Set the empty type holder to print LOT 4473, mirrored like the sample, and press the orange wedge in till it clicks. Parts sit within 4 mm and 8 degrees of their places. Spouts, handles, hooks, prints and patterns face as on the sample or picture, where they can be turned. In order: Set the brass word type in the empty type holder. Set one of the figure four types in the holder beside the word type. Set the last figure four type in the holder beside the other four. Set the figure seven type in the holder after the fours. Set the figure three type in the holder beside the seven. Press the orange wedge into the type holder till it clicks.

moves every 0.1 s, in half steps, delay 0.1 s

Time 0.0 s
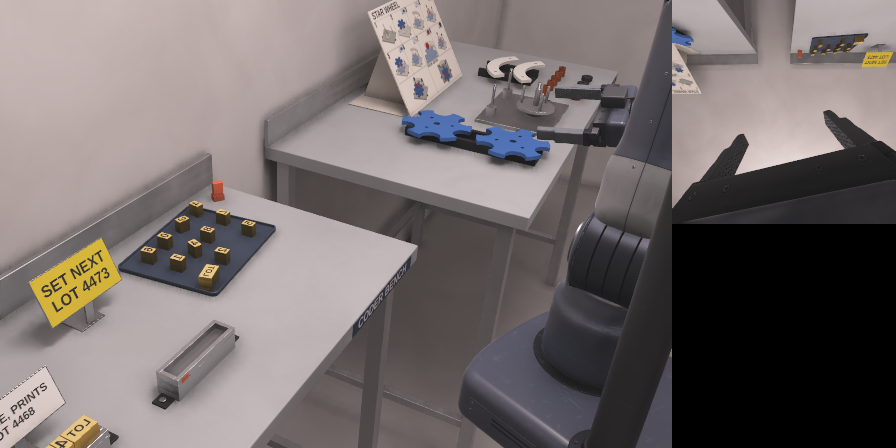C530 R593605535413516547458529414110e609533463

hold
B504502500
B515506500
B529511500
B542515501
B550518501
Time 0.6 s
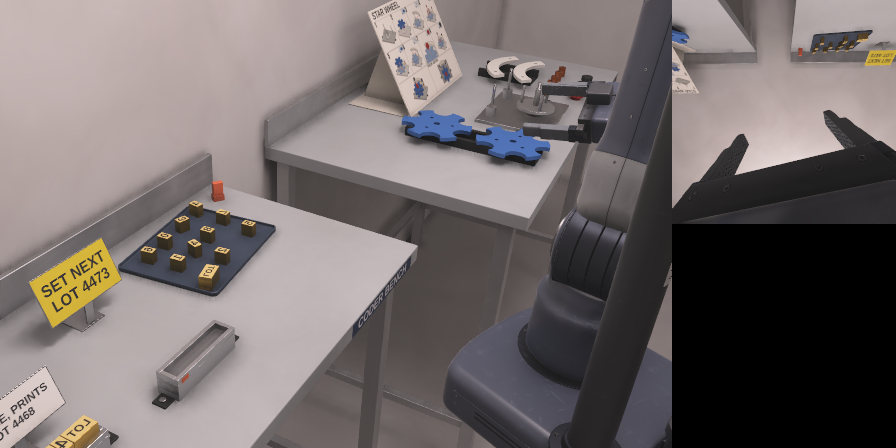C530 R583605541413516547459529414110e599533469

B553520500
B552520500
B546518501
B537514501
B524509500
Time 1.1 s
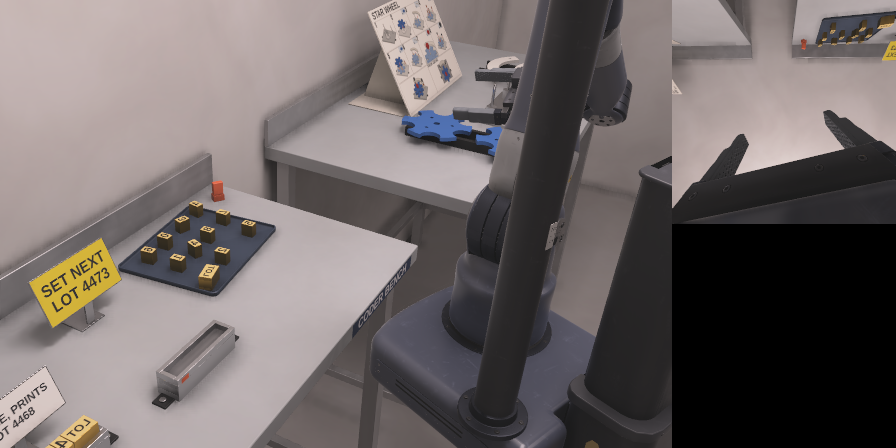C530 R558606555413517547459529414110e575533482

hold
hold
hold
hold
hold
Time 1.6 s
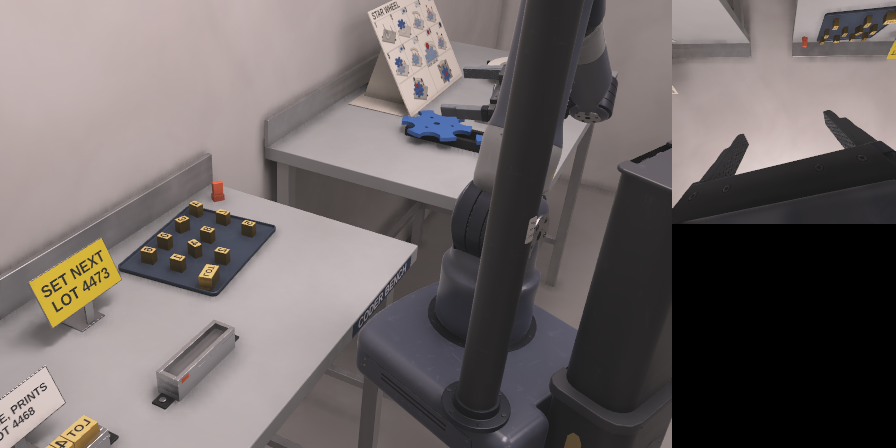C530 R556605556413516547459529414110e573533483

hold
hold
R496502498498498500460
R488508497494494498460
R468524491486484495460
R449540484477474489460
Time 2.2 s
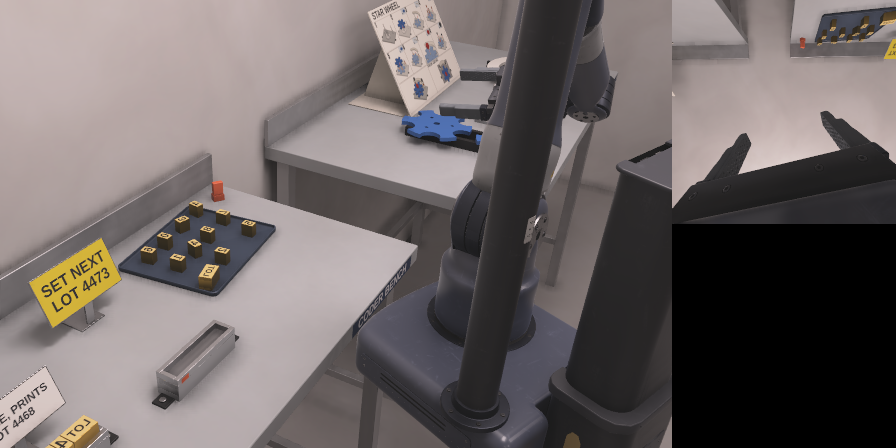C530 R554607555412519543462526411093e573533485

R431556473469462483460
R418570462463452476460
R418578452460448468468
R425580445462448462500
R437578443468448455500
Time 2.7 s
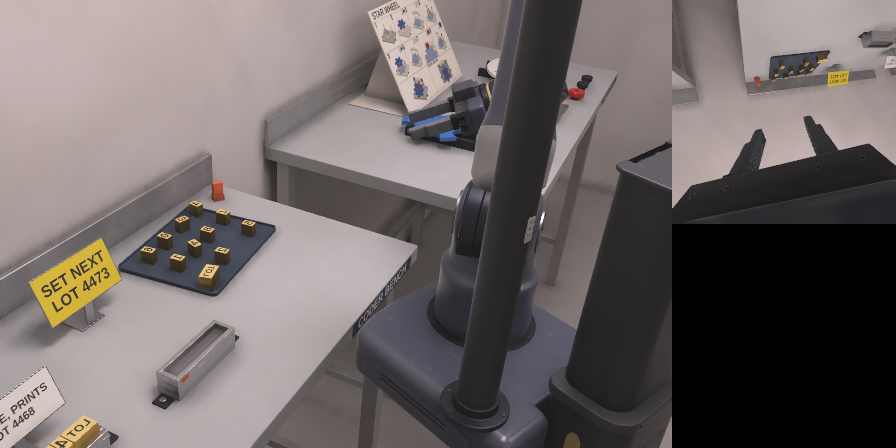C530 R534625546411545496504499400048e569535495

R447578444474448451500
R456576448482450447500
R464572454490452446500
R466568461497450444500
R469566471505450444500
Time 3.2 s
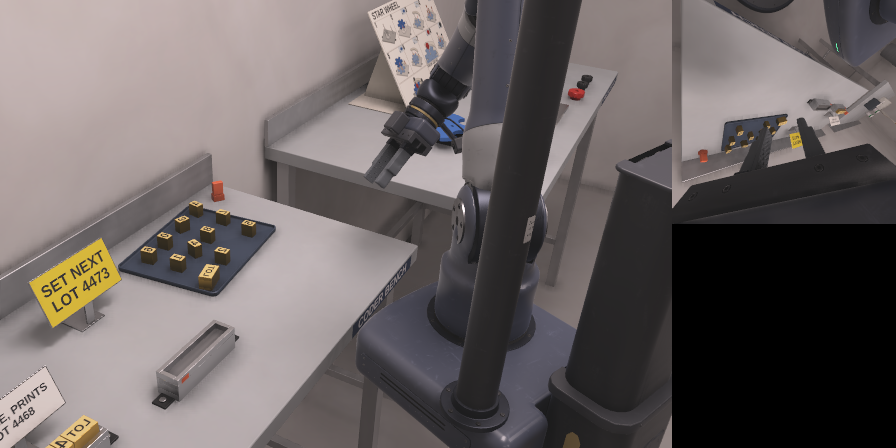C530 R521646532455574451541469414039e555539506

R467560479516452447500
R459554488526450451500
R448550494534448456500
R436544499540450462500
R420538500545450472500
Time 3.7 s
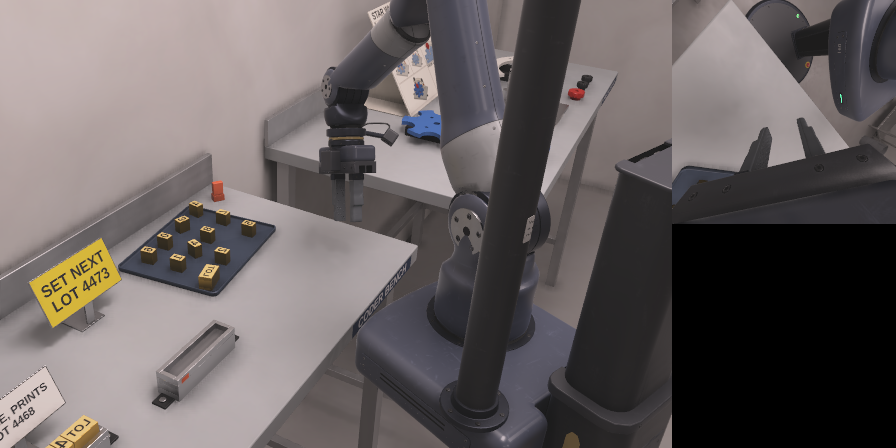C530 R508661528517591463560461431039e532544506

R406532496547448480500
R395524487548450490500
R389518475546452498500
R390512465540456504500
R392510455534458508500
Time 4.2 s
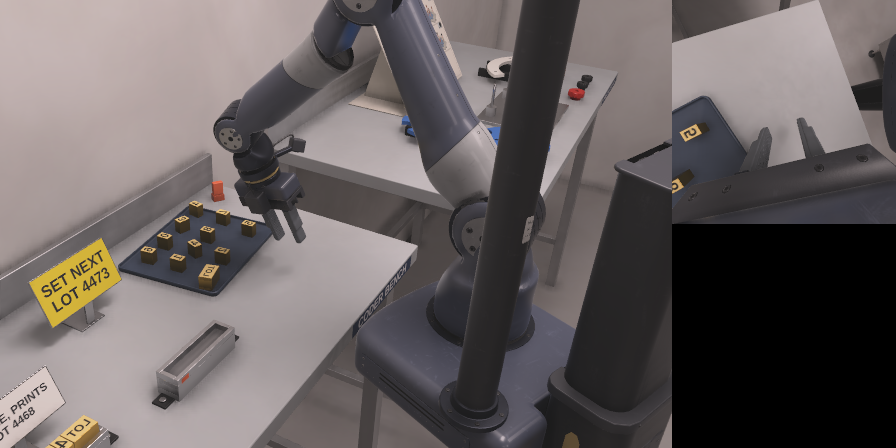C530 R481669524534592517584478451039e511551491

R397508447531462513500
R405504442527466513500
R421502446521470513500
R444500455513476511500
R469500471506486508500
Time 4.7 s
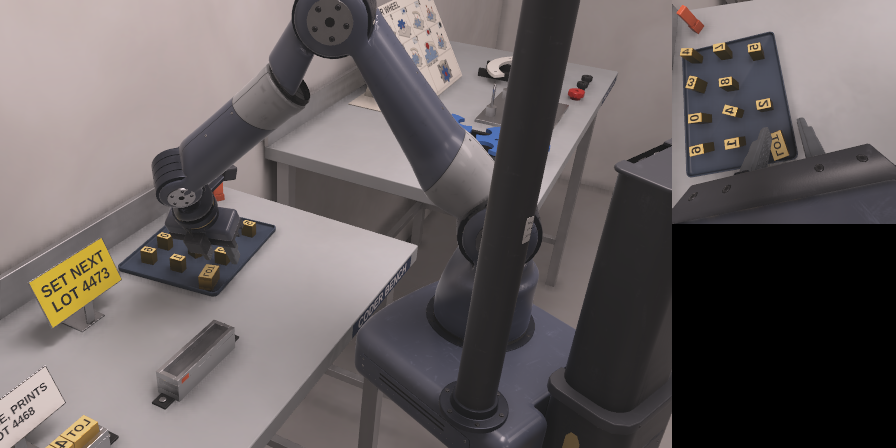C530 R455671509514587548597497477039e502555476

R485500487504494504500
R496498496
hold
hold
hold
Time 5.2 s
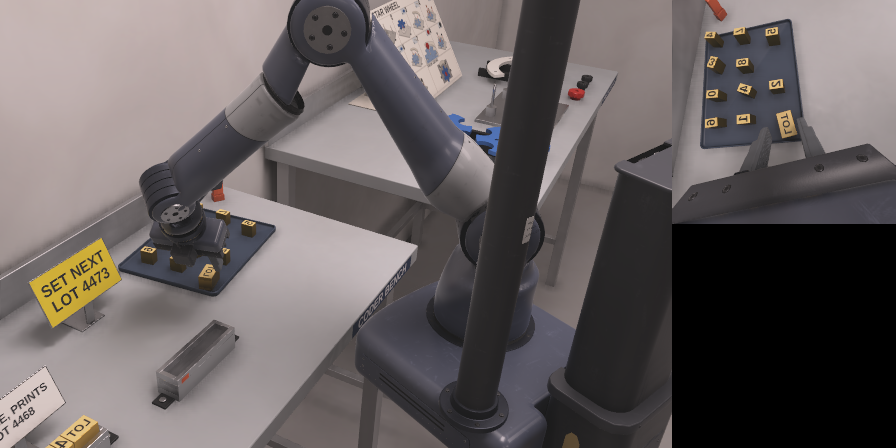C530 R452671506510586551598500481039e502556474

R502500500
hold
R504500500
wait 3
R506504506496500502495
R509510512492500502500
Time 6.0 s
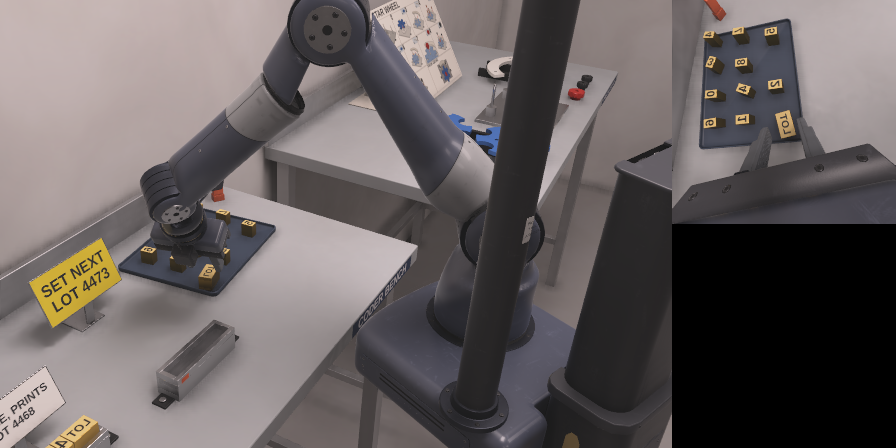C530 R452671507509586550598500481036e502556475

R509512512490500502500
R506514508
R504516508496498500500
R504522506
R504518504500500500500
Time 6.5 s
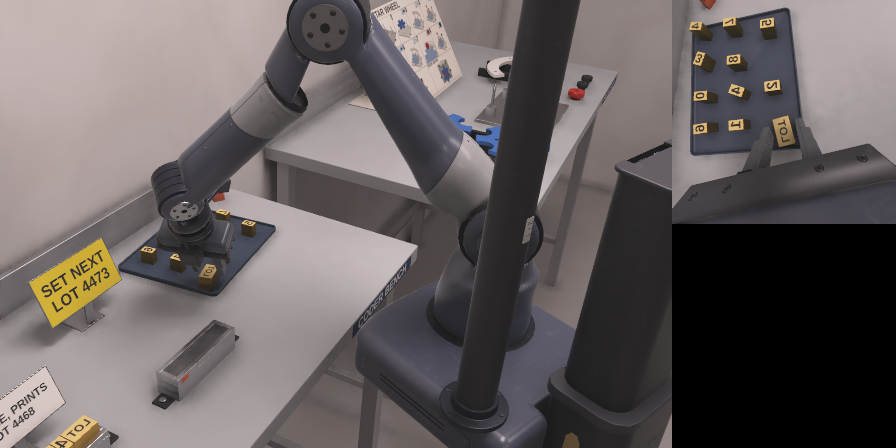C530 R454676509508589545598500482034e501557478

R502512504
hold
hold
R502498500500500500479
hold
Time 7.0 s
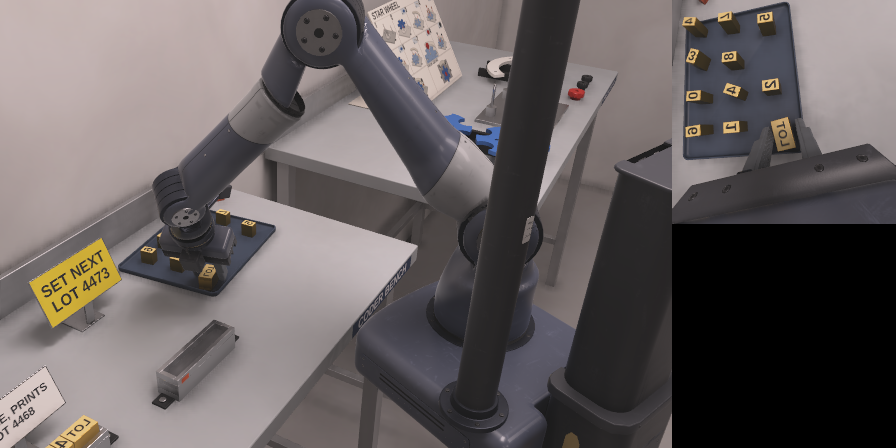C530 R454678510509589545598500482032e500558478

hold
hold
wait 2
R502486500
R502468500
R502448498500498500500
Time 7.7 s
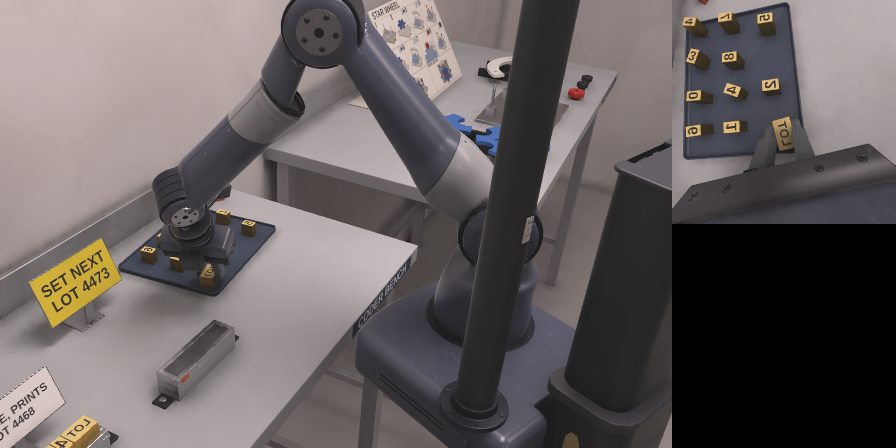C530 R454676510509589545598500482024e502556478

R504436496500492500500
R505438484498472498500
R509450470496448496500
R510470457494426494500
R512486449490412492500
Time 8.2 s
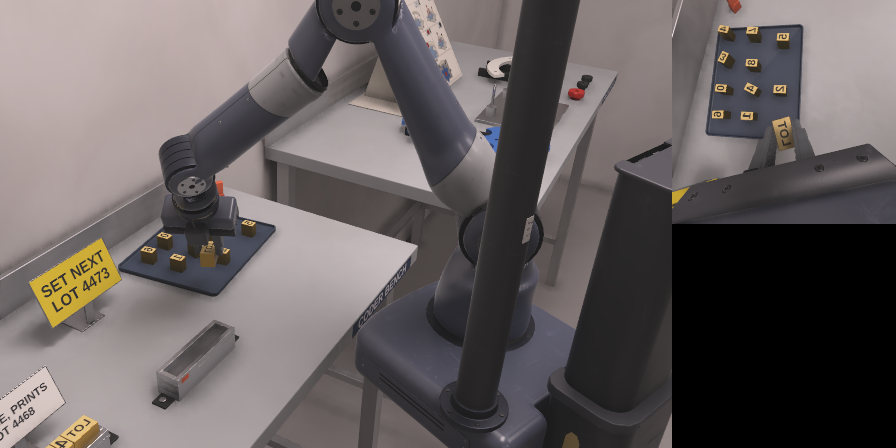C530 R454662505497590544599498511024e515546475

R512496445488406491500
R512498445487402489500
R512500447491406488500
R510500448495408488500
R510498450500412492500
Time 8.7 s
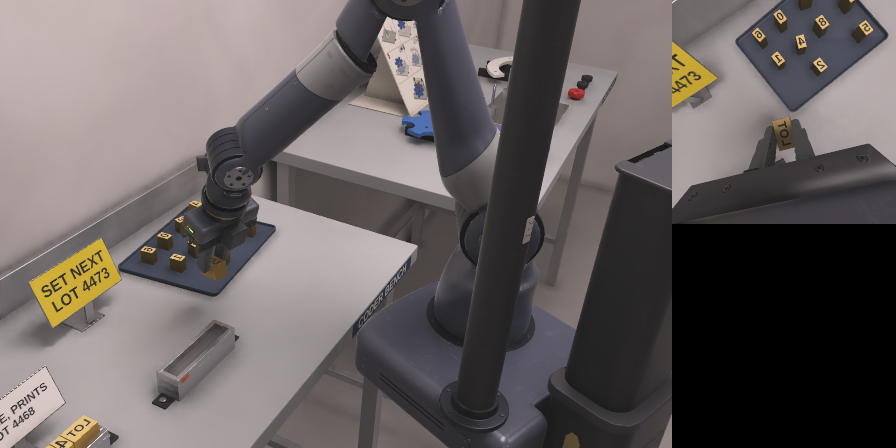C530 R457661490475594523555494583024e526540474

R510498454502414498500
R510498459504422504500
R510498461504428506500
R508498464504434508500
R508498466502438510500
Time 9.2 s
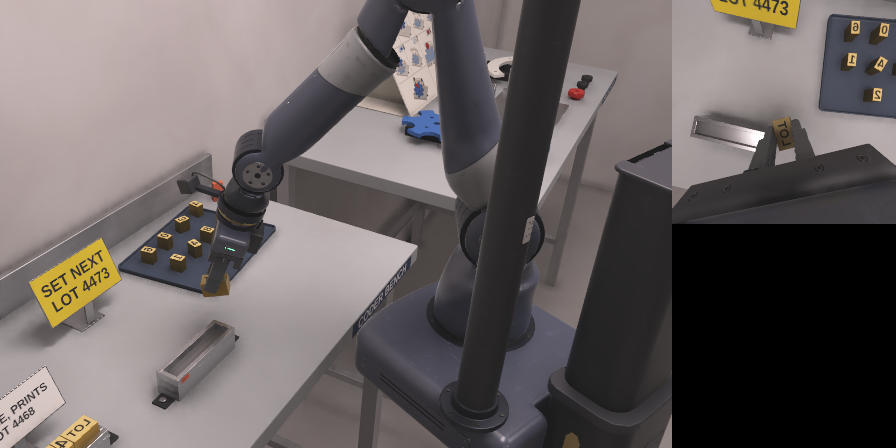C530 R459661478465594503485491598024e530538473

R509498468502440510500
R507498470500444510500
R507498472500444510500
R509498470500444510500
R509498468498440508500
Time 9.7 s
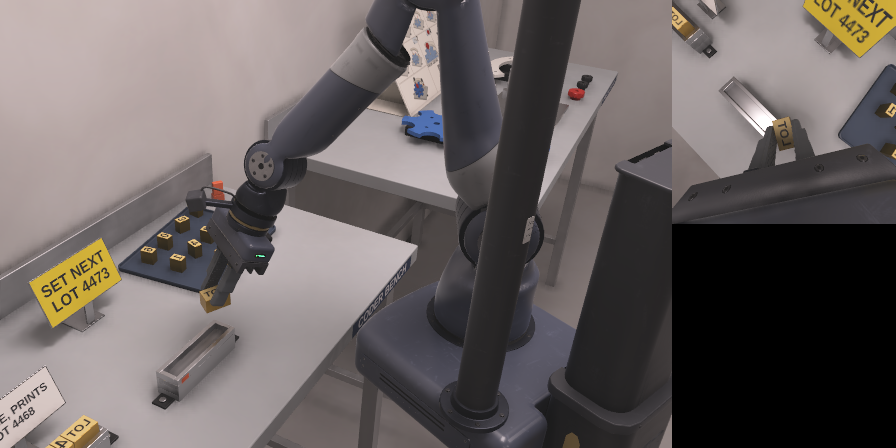C530 R461661469460590484438486577024e531538475

R507500468498440506500
R505506474500452506500
R505514482500468504500
R504516492500484502500
R502514500
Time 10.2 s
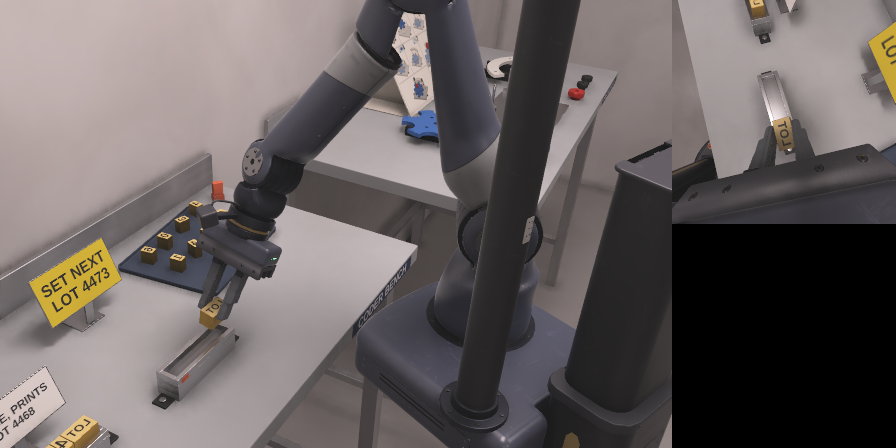C530 R462664462465588468413483546024e526540476

R502508502
R504504500
hold
hold
hold
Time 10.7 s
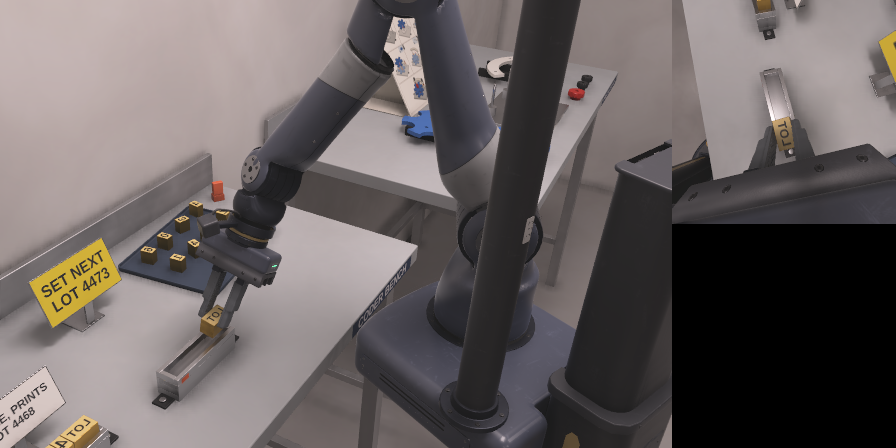C530 R462666462465588468412482545024e524541476

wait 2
R500500500
R498506500498500500500
R496508500
R496508500498500502500
R498506498
R502504500
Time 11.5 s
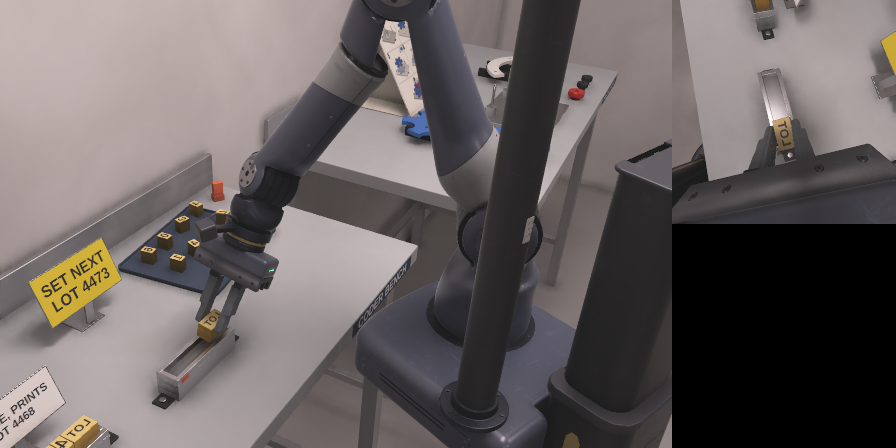C530 R461668462465587466413482545024e521542477

R504500500
R506500500
R504502498496500496500
R502504500494500490500
R500504504493500486500
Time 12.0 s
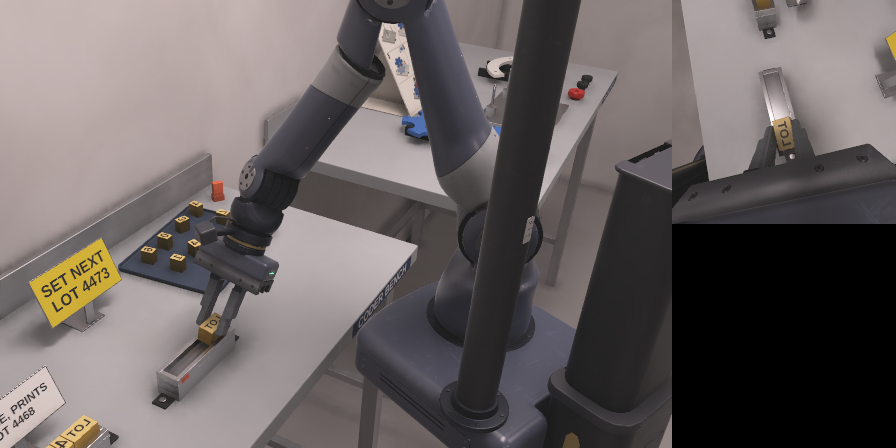C530 R461669462468588464412486546024e520543477

R500506506493500484500
R502504508491500486500
R504504510493500488500
R504502508496500492500
hold
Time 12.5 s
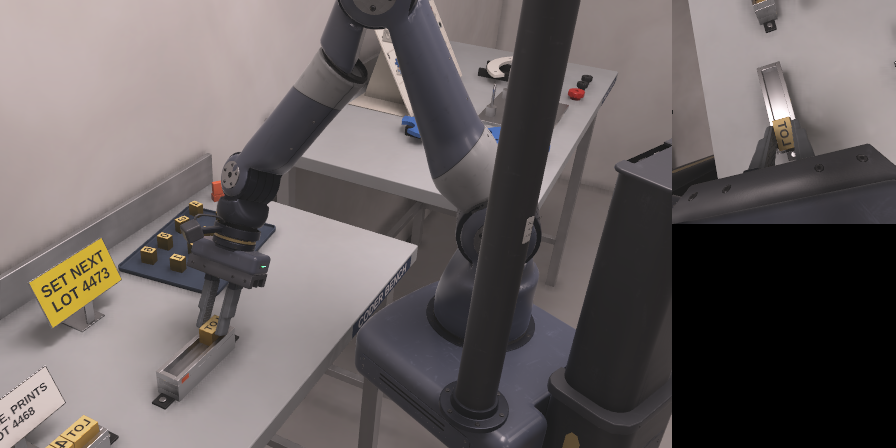C530 R461671463479588459411500546024e516546480

hold
R502498502500500500500
hold
hold
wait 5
R502498500500500500510
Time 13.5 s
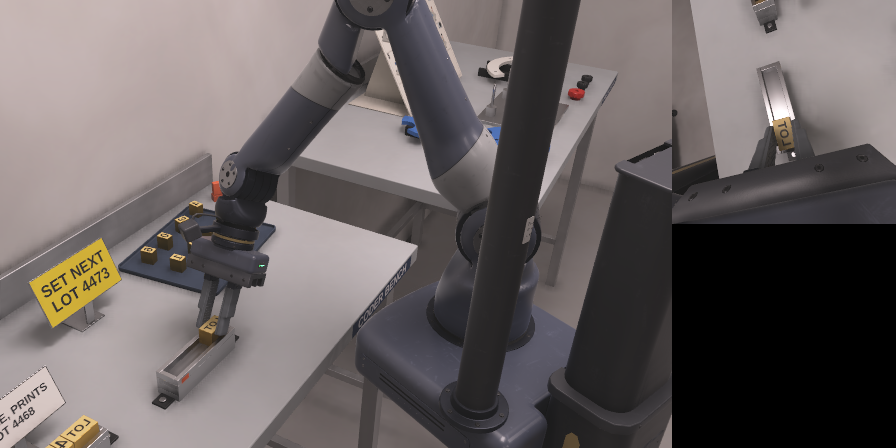C530 R461671463479588458411501546024e516546480

R502498500500500500506
R502498502500500500506
R502492502
R504480504502500502500
R502468510
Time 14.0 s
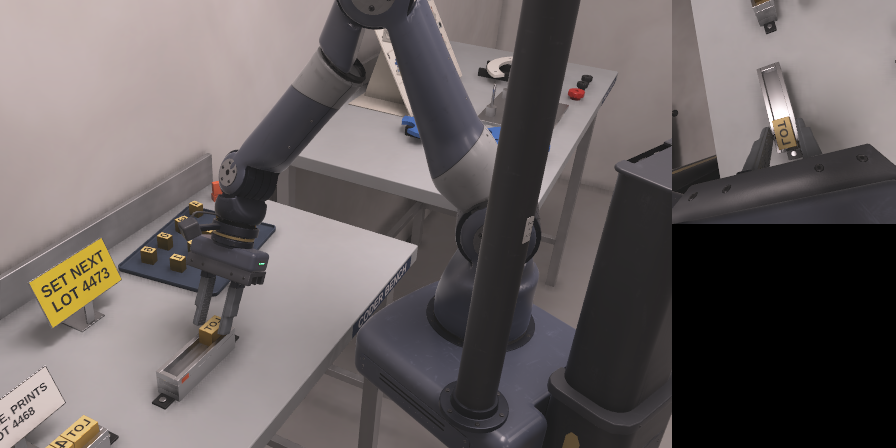C530 R461669463479588458411500546035e517545480

R499460520
R490468550502502502500
R484480583502504504500
R479492607500504504500
R474496623500504504500
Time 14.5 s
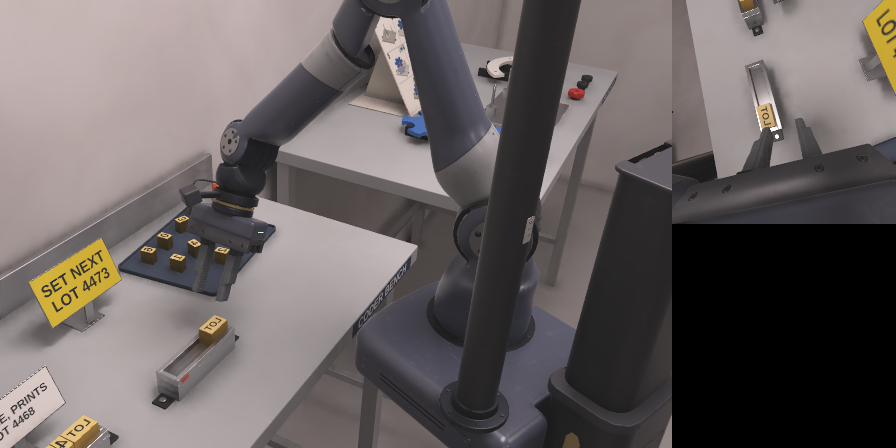C530 R457662480476588460412498548035e521543486

R472498627500506502500
R472500629500506502500
R472500631500504504500
R474500629500504502500
R474500627498506502500
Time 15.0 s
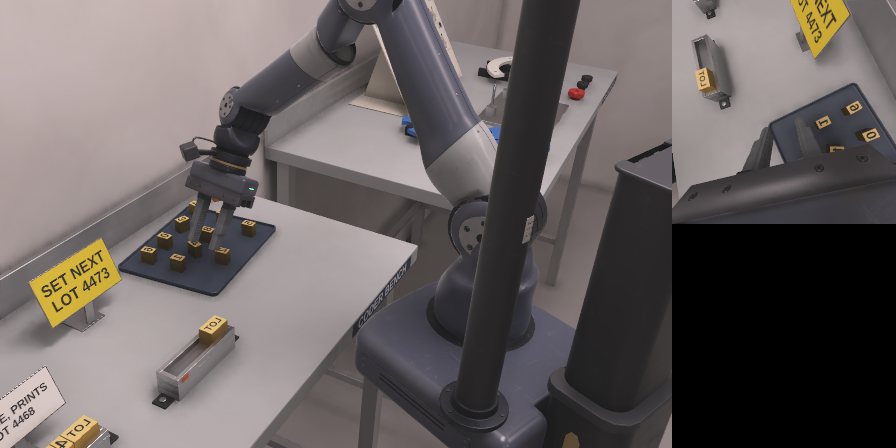C530 R449662515472587460414496551035e516552504

R472498629498506502500
R472498627498504500500
R472498629498504498500
R472502627498504498500
R474506625498504500500
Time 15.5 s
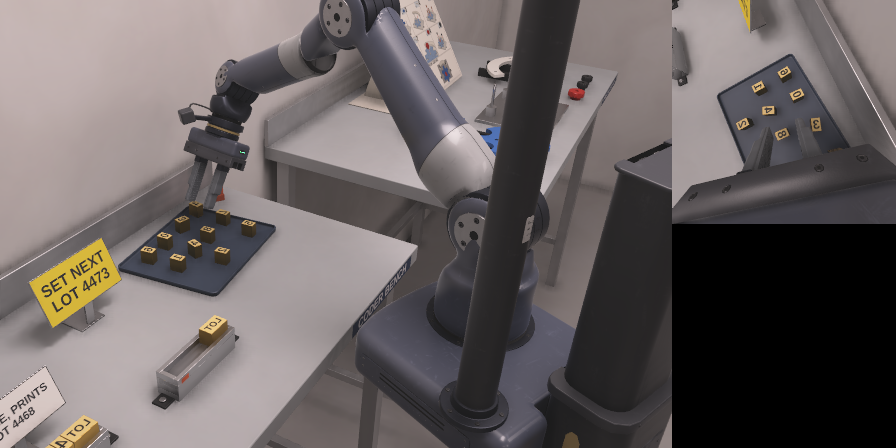C530 R442662550471587459416498555035e511569523

R477518601498504500500
R481530571
R488532535500502500500
R495528512
R498516500
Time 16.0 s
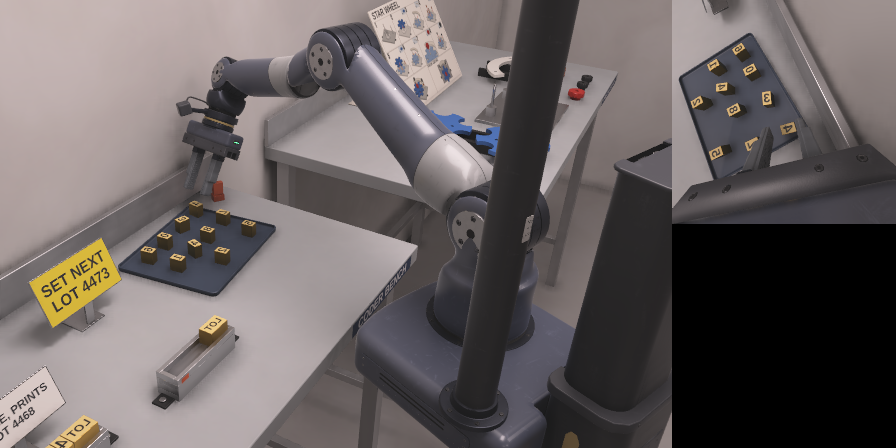C530 R437670567471586458417500556035e507587534

R500508498
hold
hold
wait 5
R496502494498498502500
R491508488
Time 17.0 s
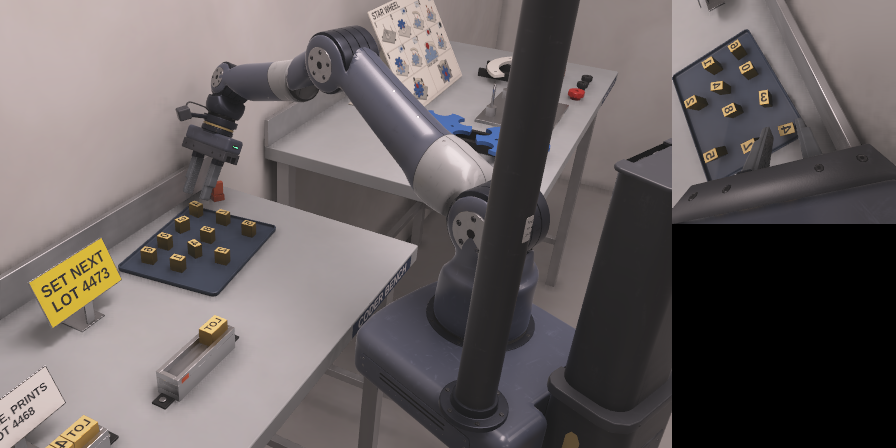C530 R437671567471586458417500556035e507588534

R493510488498498502500
R496510492498498502500
R498518494
R498522494
R498518494
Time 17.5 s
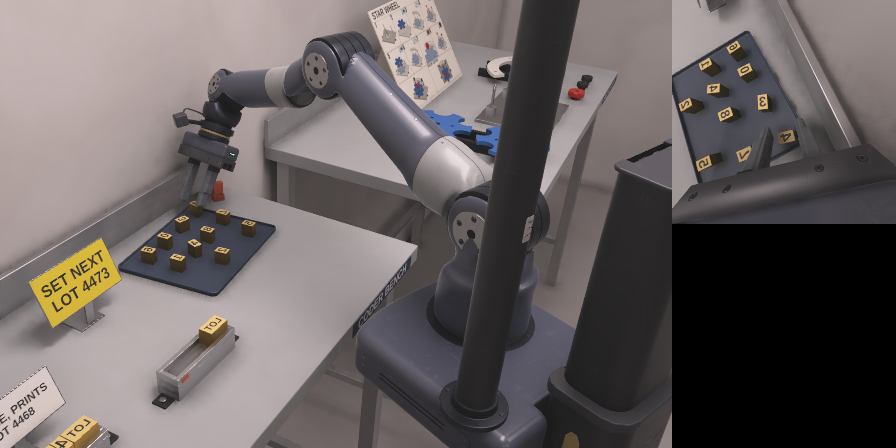C530 R435675565471585456417499555035e505591534

R498512496
hold
R502500498
R502498498500500500479
hold
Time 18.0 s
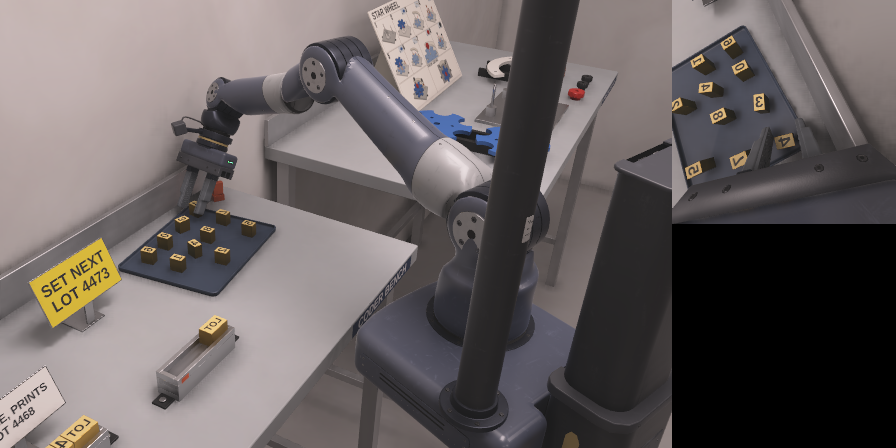C530 R434678564470585456417499555035e505592534

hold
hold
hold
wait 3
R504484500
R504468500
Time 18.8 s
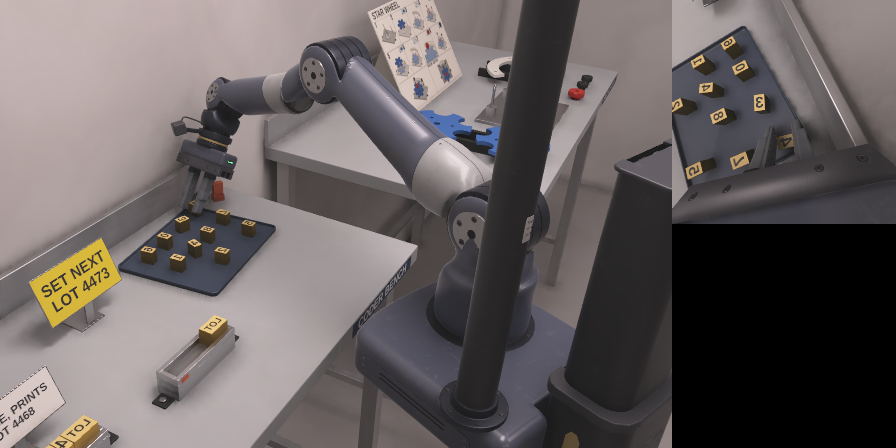C530 R434677564471585456416500555023e505591534

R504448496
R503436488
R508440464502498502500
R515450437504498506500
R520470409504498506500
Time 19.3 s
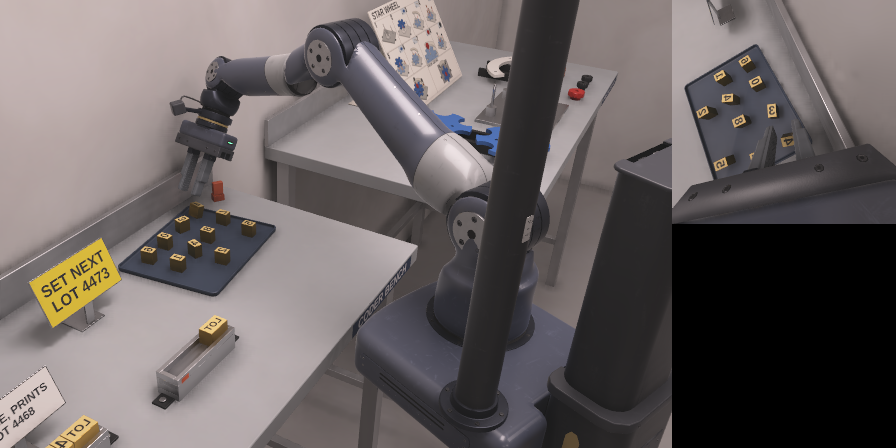C530 R435664559470585457416498554017e508576527

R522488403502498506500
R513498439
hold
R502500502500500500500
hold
